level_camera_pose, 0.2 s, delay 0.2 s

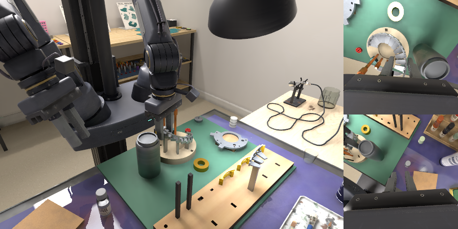R -202 290 395, 41 90 -11, -25 0 -97, 21. L -20 381 545, 1 100 2, -58 2 -81, 35. Base. Camera 488, 0 51 86, 100 0 0
R450572349541590489475500403021 L495595386501600502442502419035 B500500500

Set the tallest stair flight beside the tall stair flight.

R454572349543590491479500402040 L497581388501600500440500420035
